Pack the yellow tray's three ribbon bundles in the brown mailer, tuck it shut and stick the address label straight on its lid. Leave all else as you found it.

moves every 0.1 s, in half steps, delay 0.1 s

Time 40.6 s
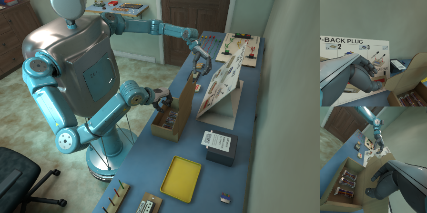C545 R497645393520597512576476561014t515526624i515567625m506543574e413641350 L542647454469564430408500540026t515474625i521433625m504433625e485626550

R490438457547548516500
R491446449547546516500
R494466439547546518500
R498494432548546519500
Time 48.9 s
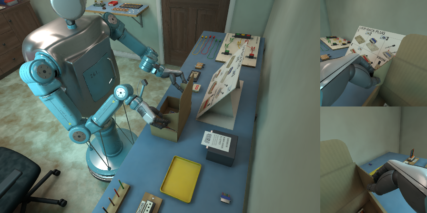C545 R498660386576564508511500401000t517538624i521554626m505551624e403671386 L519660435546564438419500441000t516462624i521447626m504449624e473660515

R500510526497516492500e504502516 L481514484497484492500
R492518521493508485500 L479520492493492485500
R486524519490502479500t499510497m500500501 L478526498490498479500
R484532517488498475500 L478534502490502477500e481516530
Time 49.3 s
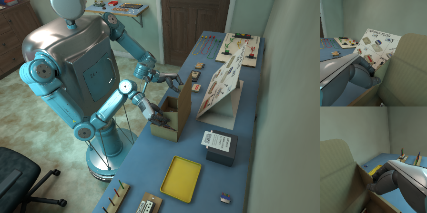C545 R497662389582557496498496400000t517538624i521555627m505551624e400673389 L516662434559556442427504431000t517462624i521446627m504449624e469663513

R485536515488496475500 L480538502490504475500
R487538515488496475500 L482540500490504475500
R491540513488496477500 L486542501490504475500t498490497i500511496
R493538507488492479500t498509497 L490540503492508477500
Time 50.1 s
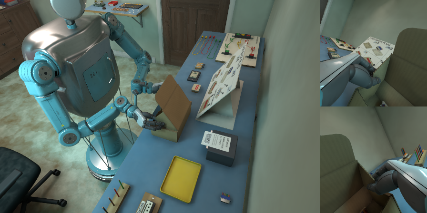C545 R491671390596528495500481402000t517539624i522556627m505552625e384675383 L511671437569528433428520434000t517462624i522446627m504449625e463666524

R506508503500498504500 L503508492t498491497m500500499
Rt499514495i498483493m500497499 L505508492t499496499i499505499m500500499
R506510503t499517493i498481491m500496498 Lt500501500i500499500m500499500
Ri498481491 L501506494
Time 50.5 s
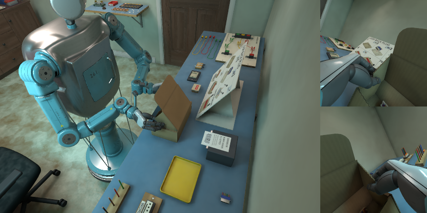C545 R492671390596528495500481402000t517539624i523555627m504551625e384675383 L512672437569528433427520434001t517463625i523444627m504449624e463666524

R504510504i497483492 Lt500502500i500499500m500498501
R504508504t497518493m500499500 L498504498t500502500i500499500m500497501
R502508504 L498504500t500504500i500498499m500496500
R502512502i497481492m500499499 L496502504t499509500i500489498m500489500
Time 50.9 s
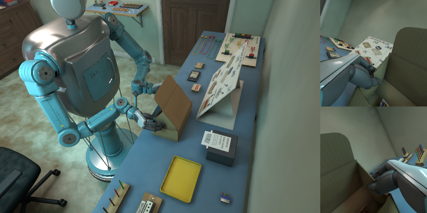C545 R492672391596528495500481402000t517539624i522554626m504551625e384675383 L511672437568528432427520435007t517466625i523441627m504446625e463666524

R502512502500500502500 L481496514t499514500i500484497m500485500e501498514
R502512502502504502500 L465490531500502500500t499517500i500478496m500481501e497498532
R502512504504508502500 L467488551500512500500t499518500i498482499m500482501e500484568
R502512504506512501500 L482486565500524500500t499519500i498485501m500481501e509462603
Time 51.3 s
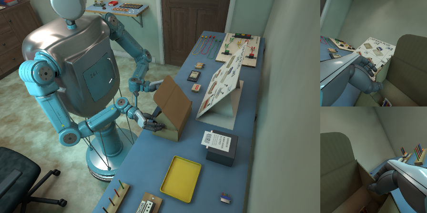C545 R492672391596527492497482402000t517539624i516553625m504551624e385676385 L505670443565529430425520437044t516483625i522420624m504426625e462665531

R502512504508514501500 L499484574500538500500t500512500m500486500e518430634
R502510504508516501500 L513482576502544500500t500506500e521402643
R502510504506516501500t497516493m500497499 L533470559504540502500e524392615
R502510504506512501500 L555458535510532505500i500501500e527398575
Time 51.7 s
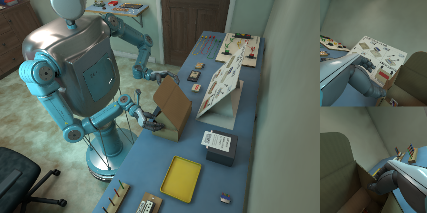C545 R492672391595526482485487402000t516540624i517553625m504552624e388677392 L507666457543530415410520461067t515494625i521412625m504413626e466647558

R502510502504508502500 L581442497517526508500e543410532
L595428467525526510500e558420497
L594420438531528511500e569428468
L580418419535532513500e578426441
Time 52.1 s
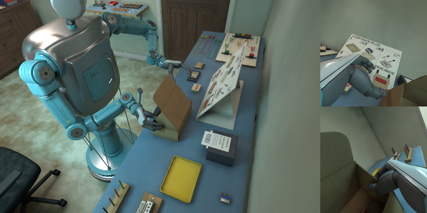C545 R492672391594526479481489402000t516539624i517552625m504552625e389677394 L524653452524546415403518483066t515494625i521413625m504412626e477630559

L550422398537534513500e582424415
L517432383539536514500e578422393
Rt497516494i503483492 L481448376541536516500e568424378
R502512500502498502500 L453464375541536516500e552430370
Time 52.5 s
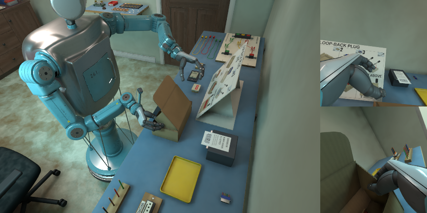C545 R492672391594526479481489402000t516539624i517552625m504552625e389677394 L528639429497569427401508511066t515494625i521413625m504412626e493614539

L433478381539534514500e534440369
L422486388535532513500e518448369
R502510502t496517493i501484493 L415492396531528513500e504460372
L416500410525522510500e494472387
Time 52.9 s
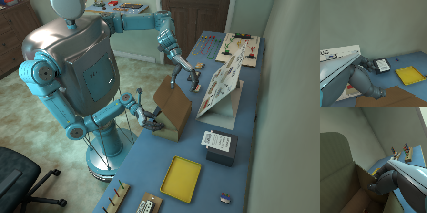C545 R492672391595525480482490402000t516539624i519552625m504551625e389677394 L512636406475583451406492534066t515494625i521413625m504412626e498603512

L425506445516514505500e493484429
L438514480508508503500
L451522506
L461532512
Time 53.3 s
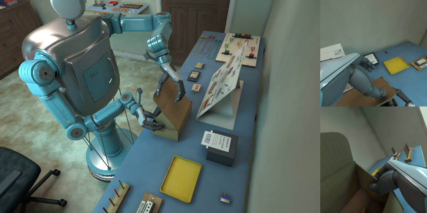C545 R492672391595525480482490402000t515539624i517552625m504552625e389677394 L498639400470586459409487540065t515493625i521413625m504412626e497602502

L471544513t500501499
L477552510500500500500
L485552507497500492500
L492548503494500483500
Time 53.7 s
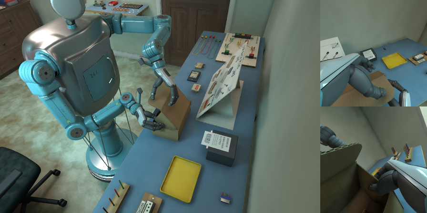C545 R492672391595525480482490402000t513539624i517552625m504552625e389677394 L493647402471586458409489540065t516493624i521413625m504412626e498607504

R500510498500500504500 L500546500490500479500t498501500e499526506
L506544497490500479500
L515544493
L519540492
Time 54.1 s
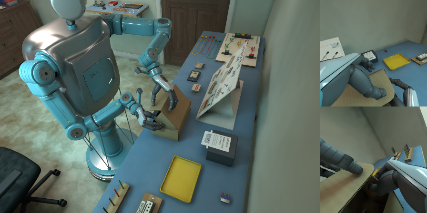C545 R492672391595525480482489402000t513539624i517552625m504552625e389677394 L494656401482587454409502540067t516495624i521413625m504412626e497612505

L517528494
Lt497499501
L504506498
Lt497498501
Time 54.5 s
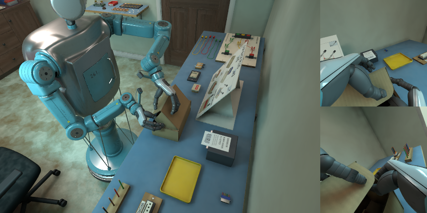C545 R492672391595525480482489402000t513539624i517552625m504552625e389677394 L496659401482587454409502541068t516496625i521413625m504412626e497614505

Lt497497500
L506506501500498498500t499501500i500506500m500506500
L510508503500494498500t500502500i500511500m500511500
L512510503499492494500i500512500m500512500
